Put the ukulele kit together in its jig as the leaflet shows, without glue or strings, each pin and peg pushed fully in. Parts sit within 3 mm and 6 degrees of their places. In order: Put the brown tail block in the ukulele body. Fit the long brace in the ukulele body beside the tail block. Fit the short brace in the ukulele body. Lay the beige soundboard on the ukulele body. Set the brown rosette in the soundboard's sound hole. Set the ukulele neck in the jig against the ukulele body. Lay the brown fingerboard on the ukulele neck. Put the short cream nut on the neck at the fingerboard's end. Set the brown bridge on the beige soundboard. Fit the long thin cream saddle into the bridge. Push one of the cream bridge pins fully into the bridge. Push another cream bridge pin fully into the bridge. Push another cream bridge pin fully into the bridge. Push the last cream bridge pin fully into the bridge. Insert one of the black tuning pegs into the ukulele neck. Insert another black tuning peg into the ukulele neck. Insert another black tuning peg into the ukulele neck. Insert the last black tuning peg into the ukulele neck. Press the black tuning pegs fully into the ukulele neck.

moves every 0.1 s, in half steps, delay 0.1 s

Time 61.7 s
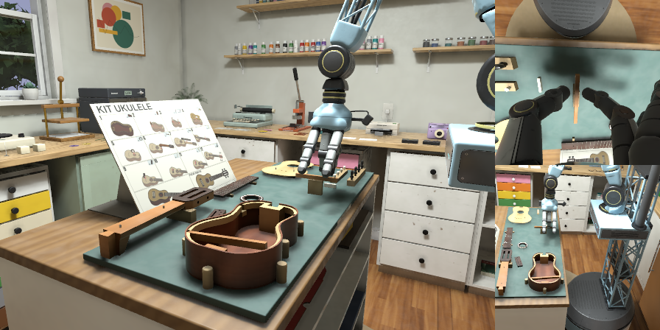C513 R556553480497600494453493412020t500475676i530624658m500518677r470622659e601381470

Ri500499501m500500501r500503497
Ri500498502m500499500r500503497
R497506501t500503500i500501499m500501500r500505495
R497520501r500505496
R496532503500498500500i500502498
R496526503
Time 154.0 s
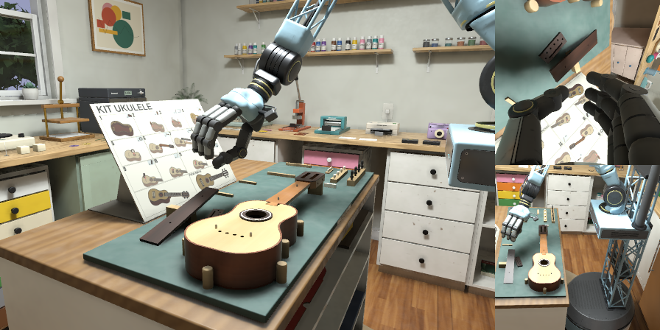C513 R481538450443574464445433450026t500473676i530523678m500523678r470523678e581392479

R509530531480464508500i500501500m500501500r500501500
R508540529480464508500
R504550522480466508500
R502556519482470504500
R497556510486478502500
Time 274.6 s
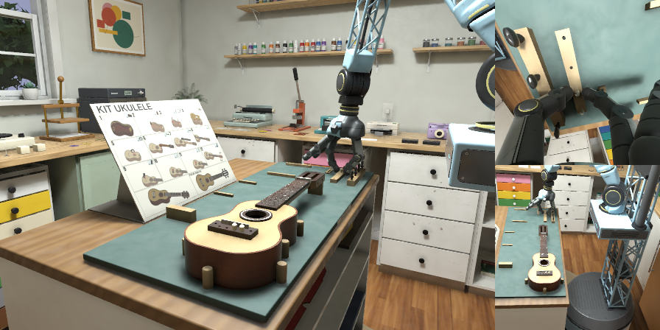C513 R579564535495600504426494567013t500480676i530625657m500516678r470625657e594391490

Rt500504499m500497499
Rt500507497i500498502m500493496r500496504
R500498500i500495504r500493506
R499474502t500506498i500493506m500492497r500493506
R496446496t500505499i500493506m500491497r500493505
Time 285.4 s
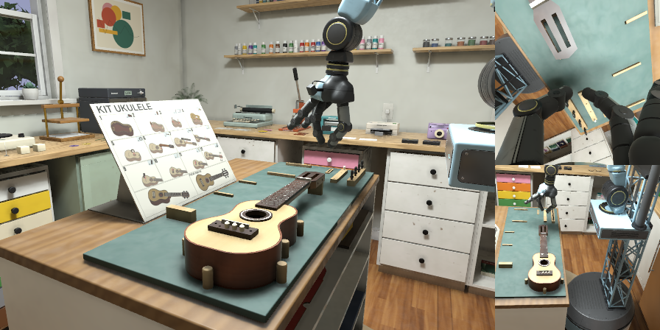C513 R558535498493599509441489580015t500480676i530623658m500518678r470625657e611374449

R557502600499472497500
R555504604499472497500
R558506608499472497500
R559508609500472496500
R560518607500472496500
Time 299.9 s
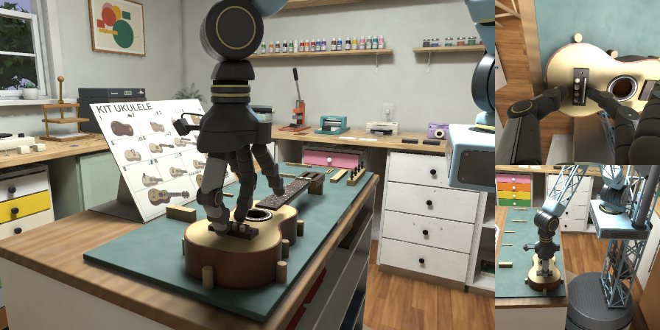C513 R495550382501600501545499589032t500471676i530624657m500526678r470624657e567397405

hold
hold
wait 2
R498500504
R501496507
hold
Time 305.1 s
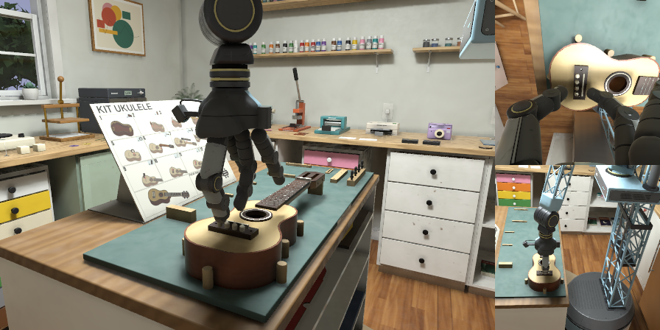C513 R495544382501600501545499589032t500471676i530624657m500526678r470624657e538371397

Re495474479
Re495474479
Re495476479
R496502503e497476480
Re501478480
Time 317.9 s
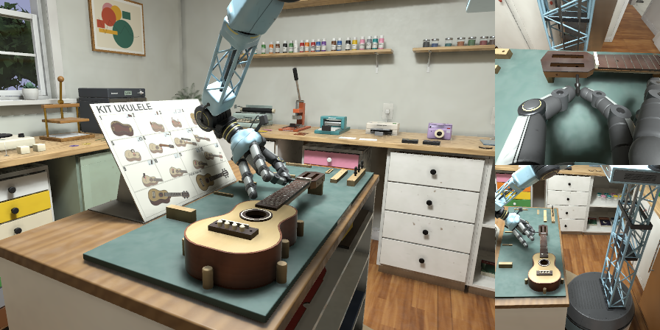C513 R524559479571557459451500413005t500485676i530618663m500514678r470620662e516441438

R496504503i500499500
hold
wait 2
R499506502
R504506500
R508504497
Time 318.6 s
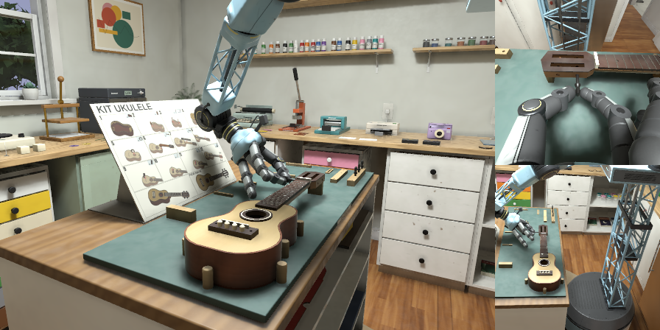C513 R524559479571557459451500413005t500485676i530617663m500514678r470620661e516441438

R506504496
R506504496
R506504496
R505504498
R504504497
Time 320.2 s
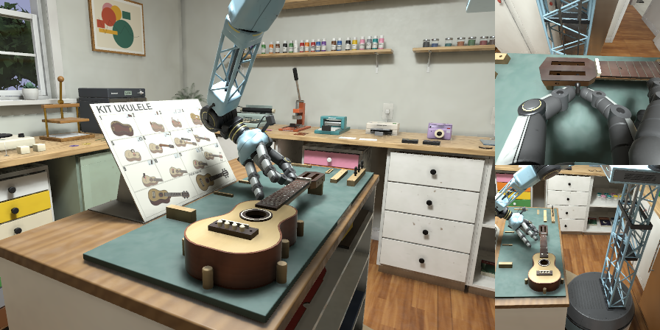C513 R528559477571557459451500413005t500485676i530617663m500514678r470620661e516440435

hold
Rt500498500m500501500
Rt500498500m500502500
Rt500496500m500504500
Rt500494500i500503498m500505500r500502498
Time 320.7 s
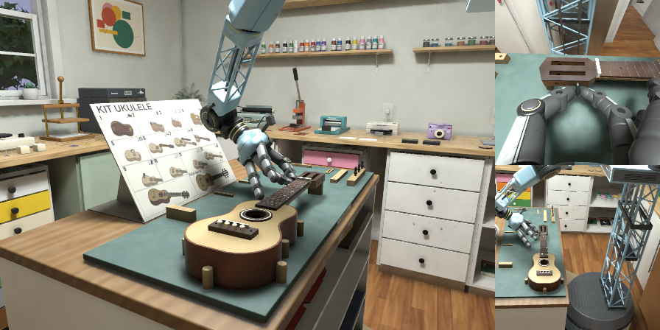C513 R529559477571557459451500413008t500483676i530617663m500515678r470620661e516440435

Ri500505496r500503497
Ri500506496
Ri500504497r500503497
Ri500503498
hold
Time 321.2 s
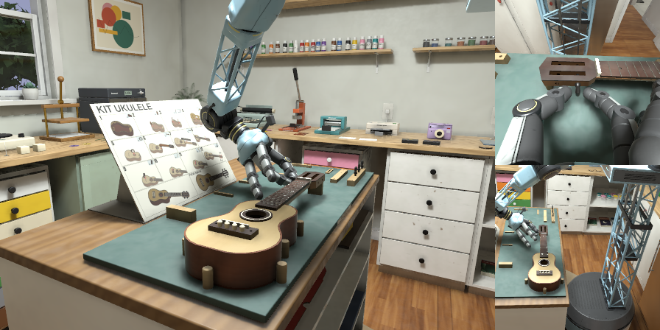C513 R529559477571557459451500413019t500478676i530624658m500520678r470624658e516440435

hold
R480476512
R469450522501502503500
R486440531507514513500
R524452532515528523500
R550464534521538529500
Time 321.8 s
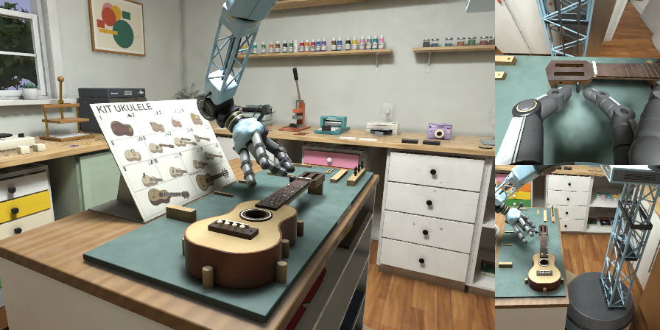C513 R525551480568560458448500415019t500478676i530625657m500520678r470624657e514432436

R558480536528542532500
R563492539532546534500
R568496539537548532500
R573498537543550531500e501416489
R573498537546552528500e502430483
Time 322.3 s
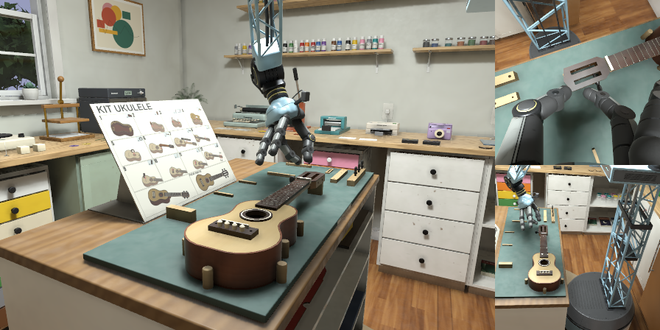C513 R540546489529586457419498441019t500477676i530625657m500520678r470624657e512409437

R570500535547550522500e504434500
R562502532546546516500e504448493
R557500529543542513500e501474471
R556504526543542508500e498506445
R554504525545542505500e499528426
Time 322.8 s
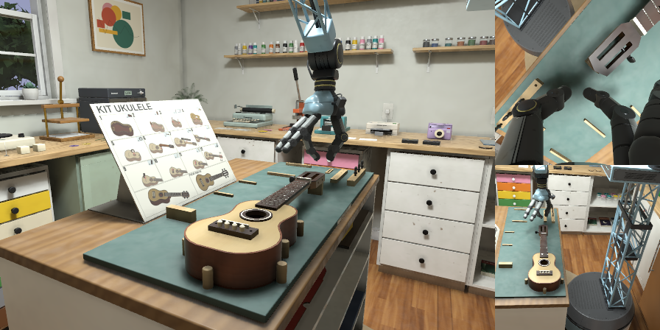C513 R557545498499599488402496480019t500477676i530625657m500520678r470624657e513398436

R557506529548544502500e501546402
R560506533553548498500e508562383
R562506533555550494500e510558386
R562510533555552490500
R554526532547546488500
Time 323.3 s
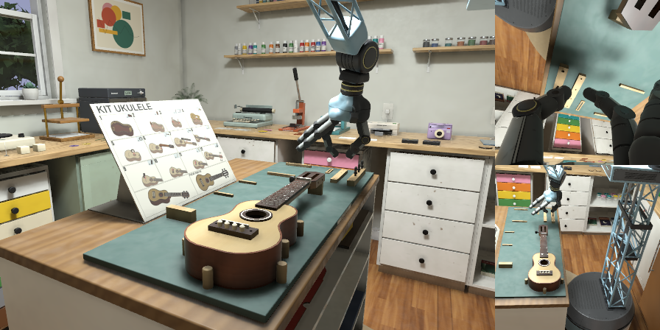C513 R573545507502595531402496520019t500477676i530625657m500520678r470624657e514407418

R543546531539538486500
R528558528526524489500
R514558525514510494500
R503544520
hold
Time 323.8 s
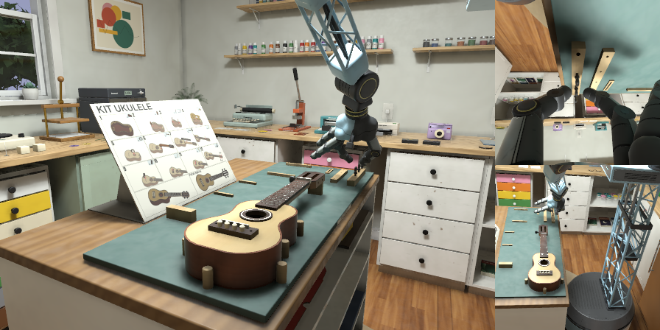C513 R585553515522581554411494546019t500477676i530625657m500520678r470624657e516423408

hold
hold
hold
R503518508
R506530514
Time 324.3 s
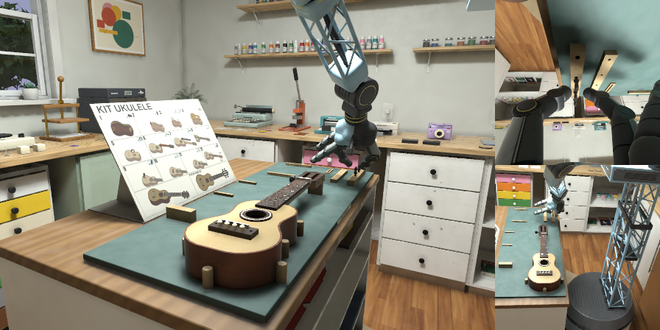C513 R585556516522581554411494545019t500477676i530625657m500520678r470624657e517427408

R504526513
hold
R497504501
hold
hold
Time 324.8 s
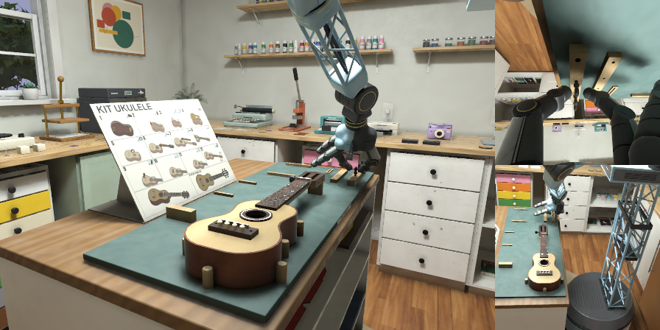C513 R586559518522581554411494545019t500477676i530625657m500520678r470624657e517431410

hold
R500504500
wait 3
Rt500505500m500496500
Rt500506500m500495500
Rt500506500m500495500
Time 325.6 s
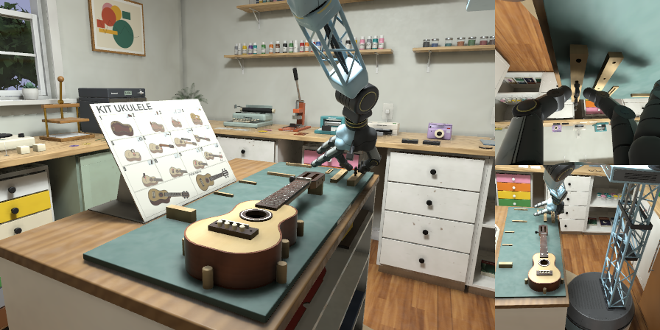C513 R586560518522581554411494545018t500478676i530625657m500520678r470624657e517431410

Rt500506500m500494500
Rt500506500m500495500
Rt500506500m500494500
Rt500503499m500497499
Rt500504497i500498502m500492496r500497503
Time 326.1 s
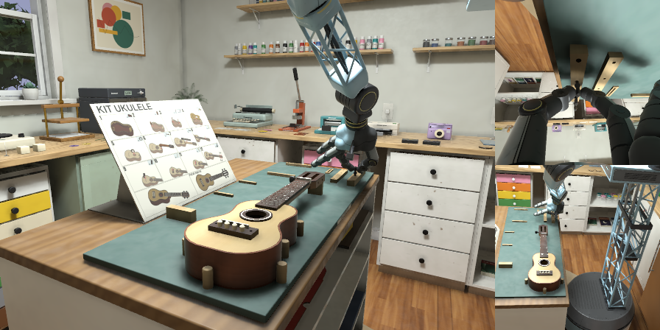C513 R586560518522581554411494545005t500485677i530625657m500514679r470624657e517431410

Rt500507496i500494505m500487494r500493506
Ri500491508m500487494r500493506
R499488502t500508497i500491507r500492506e504496484
R497464501i500492506r500492506e502476483
R487442495493490505500t500508497i500492506r500492506e498456481
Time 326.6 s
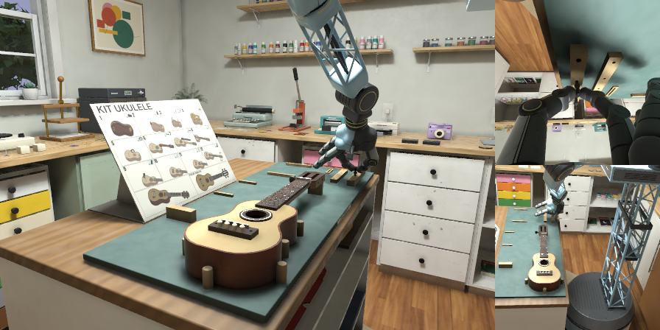C513 R586559518522581554411494545003t500486676i530617664m500513678r470617663e517430410

R468430488481472515500i500492505r500492505e498454486
R453440483469458520500i500492505r500492505e492450521
R445464481464450522500i500495503r500492505e486454567
R437484484460446522500i500494503r500492505e485468591
R433496482455442522500r500492505e488482604
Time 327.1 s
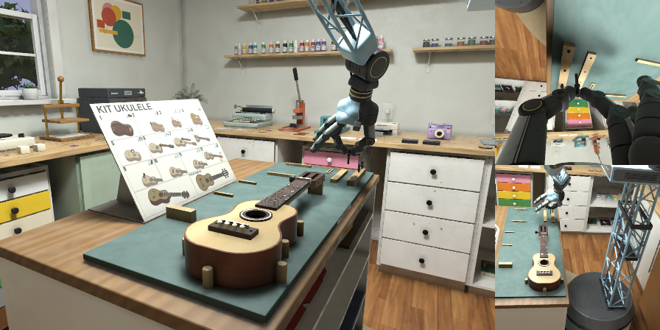C513 R578544514500591541403489523003t500486676i530606671m500513678r470606671e514416415

R430500478451440518500e494488609
R429502480448440514500i500495502r500497501e496486606
R429504482446440509500e500488597
R429504482449442503500i500495502e504492581
R427504481449442499500i500496502r500497501e505498565
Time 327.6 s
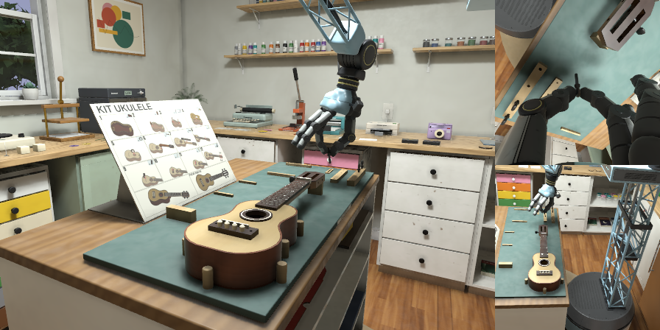C513 R560543507478597495405478479003t500486676i530598675m500513678r470597675e512412438

R425504480449442494500e506506555
R424504482449442490500e504512540
R422506481450442484500e504526527
R425508480454442481500e504540518
R428508479459446479500e504544509
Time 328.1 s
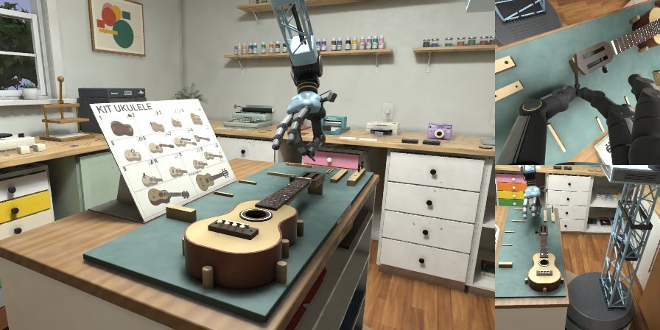C513 R542543500500586448423467446003t500486676i530594677m500513678r470595676e513416450

R432510479463450477500e505550503
R437514479467452477500e506554501
R439522478470456476500
R446530479474460476500e512552508
R463552481480470481500e513544522
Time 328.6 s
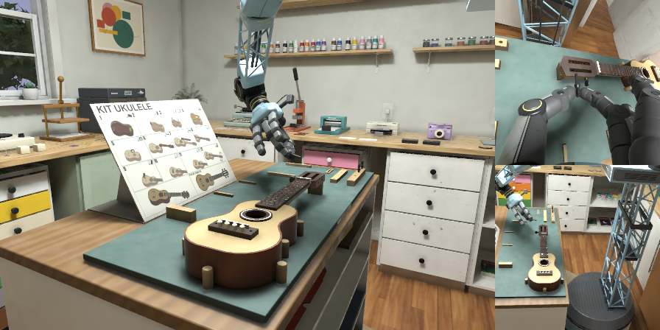C513 R527545494543562434444461427003t500486676i530594677m500513678r470595676e516432453

R483576485488480489500e515548519
R507572486494492495500
R519550485
R516526490
hold
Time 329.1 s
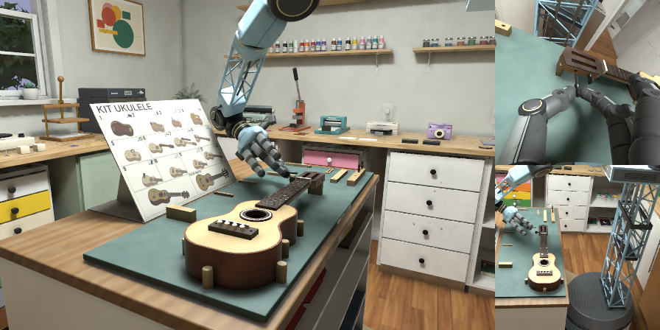C513 R525557489560550437453459422003t500486676i530594677m500513678r470595676e520447459

hold
hold
hold
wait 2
R496506504
hold
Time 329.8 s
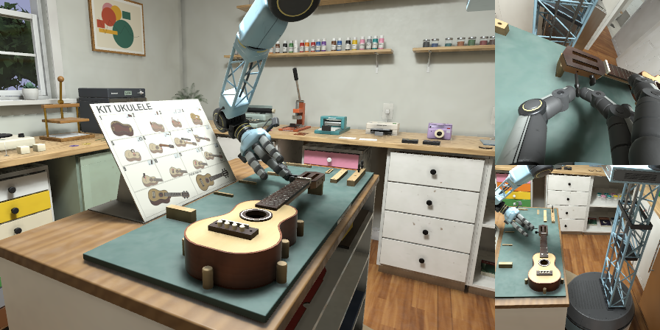C513 R526558489559550437453459422003t500486676i530594677m500513678r470595676e520447459

hold
hold
Rt500507497m500489495
R500504500t500505498m500491497
R504502497500502500500i500503498m500493497r500503499
R504502496t500504499i500507497m500494498r500506497
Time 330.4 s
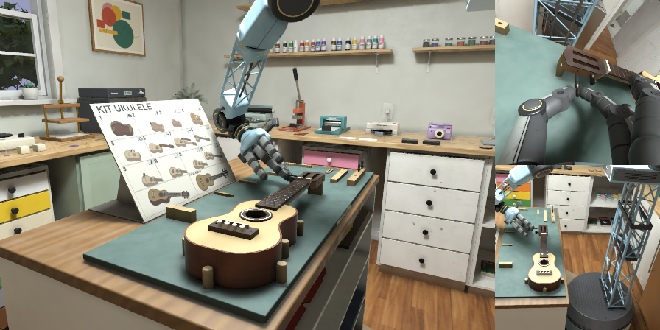C513 R526559489559550437453459422003t500486676i530594677m500513678r470595676e520447459

R504504497t500503499i500510495m500495498r500509495
Ri500511494r500510494
R499506502t500503499i500510494m500496498r500510494
R499506502i500509495r500509495
R498506499t500502499i500507496r500508496
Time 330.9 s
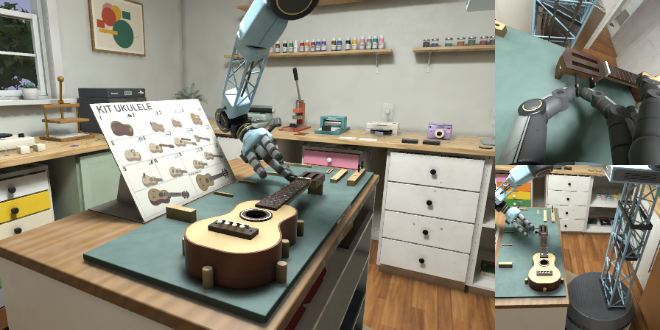C513 R528558488559551437452459423004t500485676i530606670m500513678r470606670e520446458

Ri500505496m500496499r500506496
R497504501i500503497r500504497
R499504502i500503497r500503498
R499504502i500503498
R499504502r500501499
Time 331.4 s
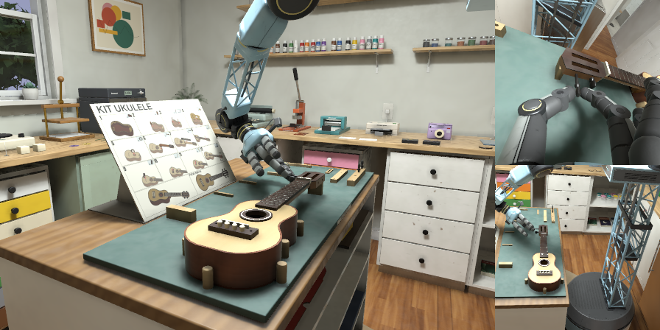C513 R528559487559551437452459422005t500485676i530614665m500514678r470616664e520446457

R499504502i500502499r500503497
hold
hold
hold
R497504501
R503504499
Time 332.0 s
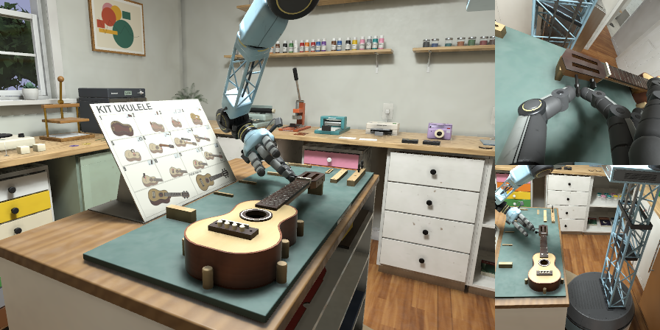C513 R528559487559550437452459423005t500485676i530617663m500514678r470614666e520446457

R506506496
R506506496
R506504496
R506504496
R505504498
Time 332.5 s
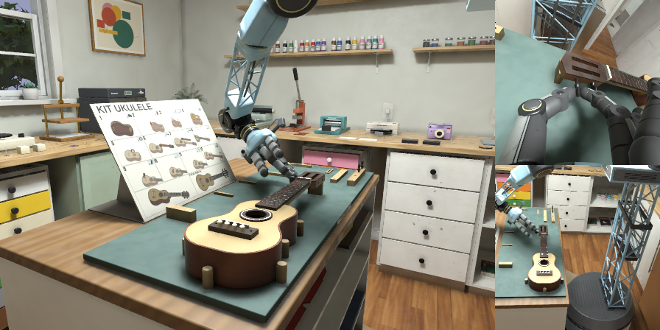C513 R531559486559550437452459423005t500485676i530617663m500514678r470614666e519446455

R504504500
R503504499
R503504499
R501504498
R500504500
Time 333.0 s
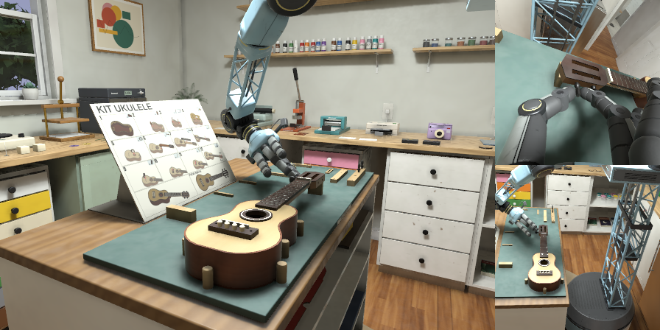C513 R533559485559551437452459423005t500485676i530617663m500514678r470614666e519445454

R500504500
hold
R500504500
hold
hold
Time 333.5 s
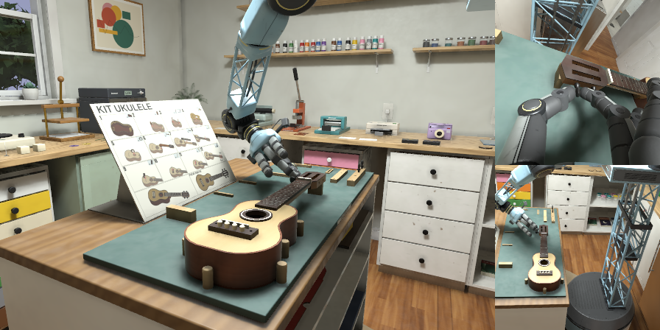C513 R533559485559550437452459422005t500485676i530617663m500513678r470614666e519445454

hold
R496506503498502499500
R496506504
R496506504500502500500
R496506503
R499506502500502500500
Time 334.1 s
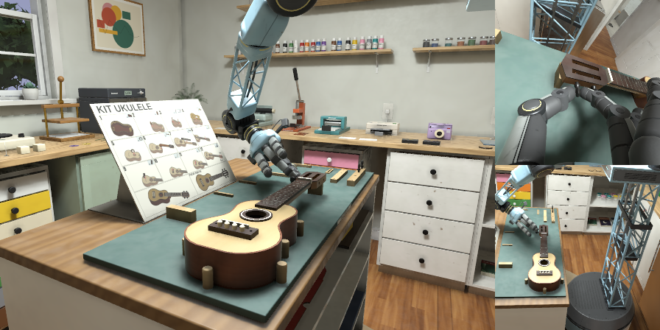C513 R533559485558550436451459423005t500485676i530617663m500513678r470614666e519445454

R500504500
R502504501
R500504500
R500504500
hold
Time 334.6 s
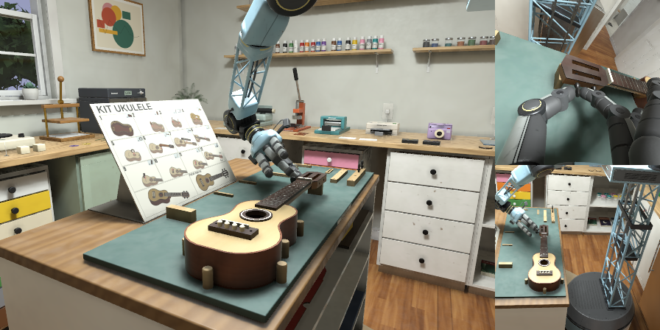C513 R534559485558550436450459424005t500485676i530617663m500513678r470614666e519445454

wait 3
R496502504
R496500504
hold
R497504501
R500504500
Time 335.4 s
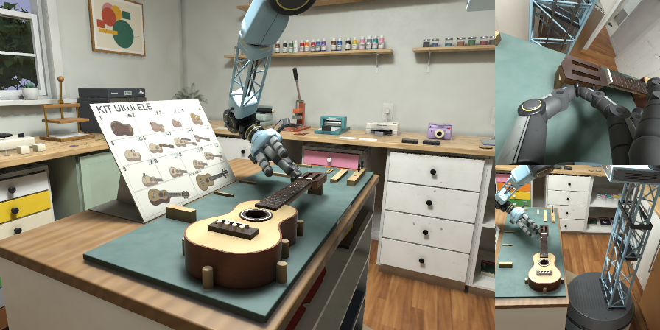C513 R534558485558550435450459424005t500485676i530617663m500513678r470614666e519445454

R501504498
R500504500
R500504500
hold
hold
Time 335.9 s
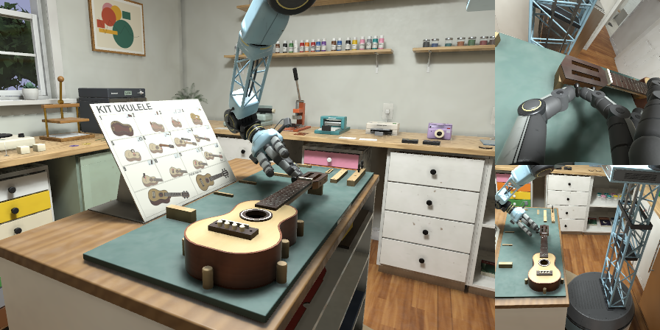C513 R534558485558550435450459424005t500485676i530617663m500513678r470614666e519444454

hold
Rt500501500m500498500r500503497
Rt500501500m500499500r500501500
Rt500499500m500501500
hold
Rt500499500m500502500r500501500
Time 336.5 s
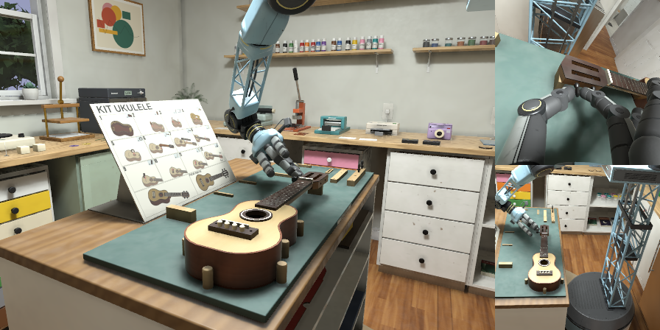C513 R535558484558550436450459424006t500484677i530617663m500513679r470614666e519444454

Rt500498500m500502500
Rt500495500m500505500r500501500
Rt500493499i500504497m500505499r500504497
Rt500495499i500506496r500507494
Ri500506495r500508493
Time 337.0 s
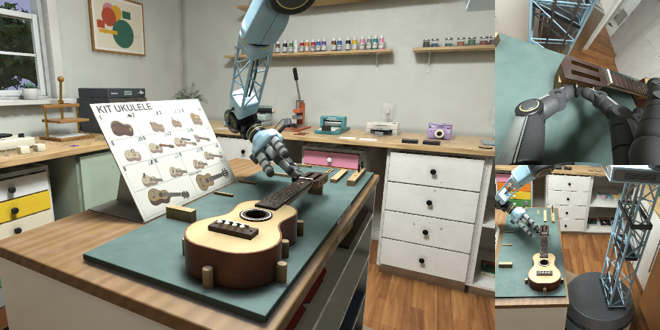C513 R535558484558550435450459424014t500480676i530618663m500518678r470615665e519444454

Rm500501500r500506495
Rt500501500i500502498r500504496
Rt500501500i500504496
hold
Ri500504496
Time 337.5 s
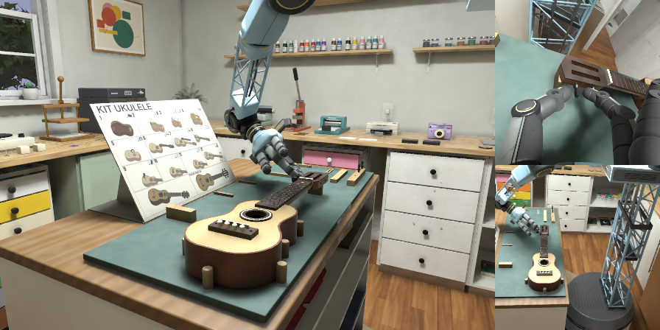C513 R535558484558550435450459424019t500478676i530622660m500520678r470622659e519444454

Ri500504496r500503497
Rr500503497
R488498510504502497500t500503500i500503497m500497500r500506495
R473488522512500495500t500504500m500496500
R464486527522500491500t500504500m500496500
R467492517531498487500t500504500m500496500
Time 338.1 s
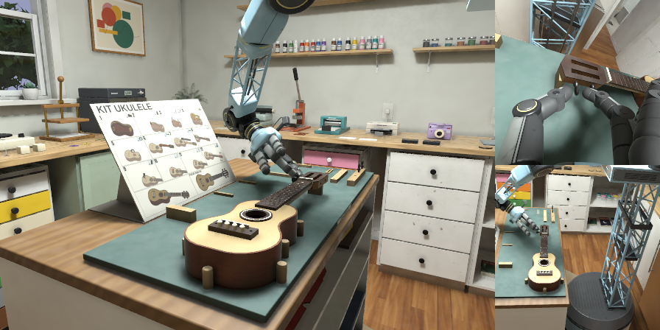C513 R533557486558551437449462422015t500480676i530621660m500518678r470622660e518444454

R474502507537498481500t500504500m500496500
R481508502539496477500t500504500m500496500
R493514496531498480500t500504500m500496500
R507518490518498487500t500504500m500496500
R513520491508500493500t500504500m500495500
